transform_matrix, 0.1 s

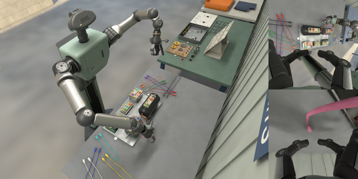R 663 -89 46, 31 40 -86, -68 72 9, 22, tips 0 -21 129, 23 103 129, 0 19 131, -23 103 129. L 424 330 414, 23 -52 -83, -7 -85 52, 22, tips 0 21 129, 23 -103 129, 0 -19 130, -23 -100 132. Base. Camera 905 -640 1247, -38 54 -75, 84 55 -4
right matrix: -0.658 -0.684 0.314 0.663 -0.560 0.724 0.403 -0.089 -0.503 0.089 -0.860 0.046; gripper: 0.022; thumb: 0.000 -0.021 0.129; index: 0.023 0.103 0.129; middle: 0.000 0.019 0.131; ring: -0.023 0.103 0.129
left matrix: 0.971 -0.069 0.229 0.424 0.061 -0.854 -0.516 0.330 0.231 0.516 -0.825 0.414; gripper: 0.022; thumb: 0.000 0.021 0.129; index: 0.023 -0.103 0.129; middle: 0.000 -0.019 0.130; ring: -0.023 -0.100 0.132
base: 0.000 0.000 0.000

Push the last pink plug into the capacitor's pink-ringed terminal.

right matrix: -0.672 -0.693 0.262 0.664 -0.607 0.718 0.340 -0.091 -0.424 0.070 -0.903 0.041; gripper: 0.021; thumb: 0.000 -0.020 0.128; index: 0.023 0.103 0.130; middle: 0.000 0.018 0.130
left matrix: 0.971 -0.068 0.229 0.424 0.061 -0.854 -0.516 0.330 0.231 0.515 -0.826 0.414; index: 0.023 -0.102 0.129; middle: 0.000 -0.018 0.131; ring: -0.023 -0.103 0.128
